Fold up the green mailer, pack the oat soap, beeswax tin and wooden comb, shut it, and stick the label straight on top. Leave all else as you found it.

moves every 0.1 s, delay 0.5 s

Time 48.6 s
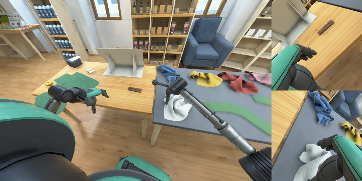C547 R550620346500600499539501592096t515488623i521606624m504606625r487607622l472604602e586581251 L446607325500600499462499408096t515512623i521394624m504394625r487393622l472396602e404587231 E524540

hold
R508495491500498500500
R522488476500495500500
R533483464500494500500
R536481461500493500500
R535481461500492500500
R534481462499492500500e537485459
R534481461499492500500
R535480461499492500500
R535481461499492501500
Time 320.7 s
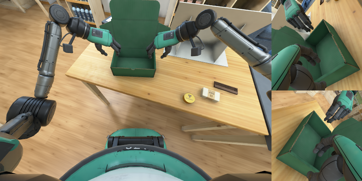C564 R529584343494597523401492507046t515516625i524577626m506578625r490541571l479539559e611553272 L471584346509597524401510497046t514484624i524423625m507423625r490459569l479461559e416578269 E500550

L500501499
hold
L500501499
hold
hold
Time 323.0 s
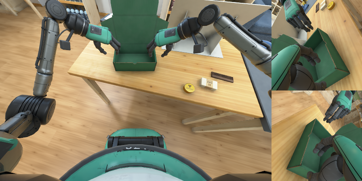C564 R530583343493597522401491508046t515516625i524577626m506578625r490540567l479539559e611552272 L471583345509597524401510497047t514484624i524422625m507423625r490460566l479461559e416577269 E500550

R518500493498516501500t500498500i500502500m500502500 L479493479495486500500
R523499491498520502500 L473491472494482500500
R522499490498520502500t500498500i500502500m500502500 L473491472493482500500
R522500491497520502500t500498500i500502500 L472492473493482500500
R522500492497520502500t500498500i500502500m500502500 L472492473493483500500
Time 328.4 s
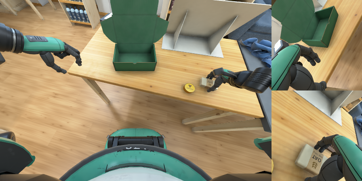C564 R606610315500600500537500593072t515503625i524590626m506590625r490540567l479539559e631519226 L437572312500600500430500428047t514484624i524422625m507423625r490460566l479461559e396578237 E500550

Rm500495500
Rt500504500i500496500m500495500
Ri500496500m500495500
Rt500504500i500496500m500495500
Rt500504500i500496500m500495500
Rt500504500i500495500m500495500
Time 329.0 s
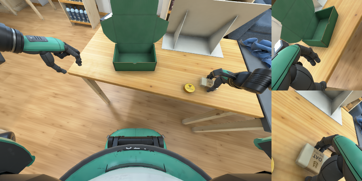C564 R606610315500600500537500593065t515506625i524587626m506586625r490540567l479539559e631519226 L437572312500600500430500428047t514484624i524422625m507423625r490460566l479461559e396578237 E500550

Rt500504500i500495500m500495500
Rt500499500i500495500m500500499
Rt500501500i500499500m500499500
R500500500t500510499i499496499m500495499r500500498l500500499
Rt501520497i499493498m500491498r500500497l500500497
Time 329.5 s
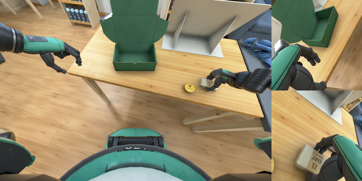C564 R606609315500600500537500593055t515511625i524582626m506580625r490540567l479539559e631519226 L437572312500600500430500428047t514484624i524422625m507423625r490460566l479461559e396578237 E500550

Rt502525496i499489498m500489497l501500497
Rr500500497
Rt501524496i499487499m499487497r500500497l501501498
Rl501500498
Rr500500497l500500498
Ri499488498r500500497l500500498
R500498500
R500488500t502525496m500488497r500501497l500501498
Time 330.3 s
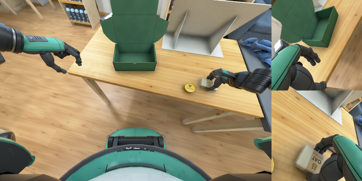C564 R606610315500600500537500593050t515513624i524578625m507578625r490540563l479539556e631519226 L437572312500600500430500428047t514484624i524422625m507423625r490460566l479461559e396578237 E500550

R498477500
R489466504
R478461510
R471460514r500501499l500501499
R469462515500499500500
R469470515500495500500
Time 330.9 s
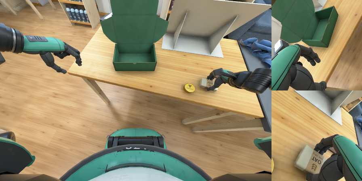C564 R606607315500600500537500593049t515513624i524577626m506577625r490541558l479540553e631517224 L437572312500600500430500428047t514484624i524422625m507423625r490460566l479461559e396578237 E500550

R469478515500489500500r499501499
R470489515500484500500
R471495515500481500500
R472499514500480500500
R472500514500480500500
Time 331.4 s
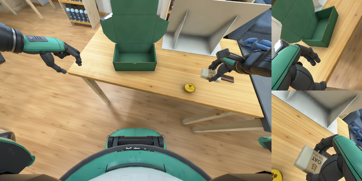C564 R596590320500600500536500593049t515513624i524577626m506577625r490542557l478541551e631519226 L437572312500600500430500428047t514484624i524422625m507423625r490460566l479461559e396578237 E500550

R471500514500480500500
R471500514500480501500
R471500514500480501500
R471500514501480500500
R472500514501480500500e491515522
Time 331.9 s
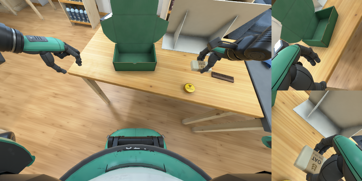C564 R581584327501600500510500599049t515513624i524577626m506577625r490542556l478541551e631529236 L437572312500600500430500428047t514484624i524422625m507423625r490460566l479461559e396578237 E500550

R472500514500481500500
R472499514500481500500
R471500513500480500500
R471500514501480500500
R471500514500480501500
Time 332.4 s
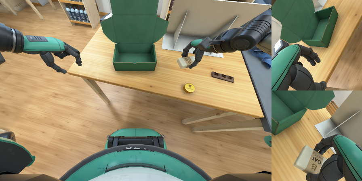C564 R564585335501600500472500596049t515513624i524577626m506577625r490542556l478541551e627541249 L437572312500600500430500428047t514484624i524422625m507423625r490460566l479461559e396578237 E500550

R471499514500480501500
R472499514500480500500
R472500514501480500500
R471500514501480500500
R471500513500480500500
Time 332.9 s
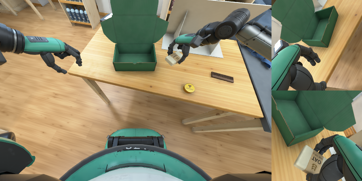C564 R551585341501600500444501583049t515513624i524577626m506577625r490542556l478541551e621547259 L437572312500600500430500428047t514484624i524422625m507423625r490460566l479461559e396578237 E500550

R471499513500481500500
R471500514500481500500
R471500514501480500500
R471500514501480500500
R472500514500480500500
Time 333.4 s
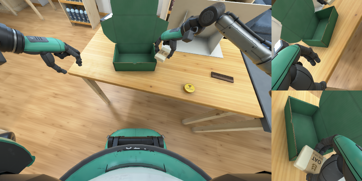C564 R535586349500600500416500555049t515513624i524577626m506577625r490542556l478541551e607553275 L437572312500600500430500428047t514484624i524422625m507423625r490460566l479461559e396578237 E500550

R474502513500480500500
R477507511500482500500
R484517507501489500500
R491527504501495500500e488505502
R497535501e495510498
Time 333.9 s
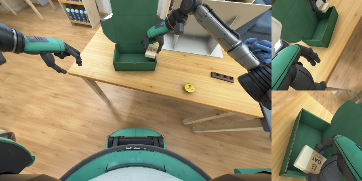C564 R521586356500600500403500523049t515513624i524577626m506577625r490542556l478541551e590553288 L437572312500600500430500428047t514484624i524422625m507423625r490460566l479461559e396578237 E500550

R500536501e496512496
R500532500e497512496
R500525499
R500518499
R500514499t501519498i499491499m500491498
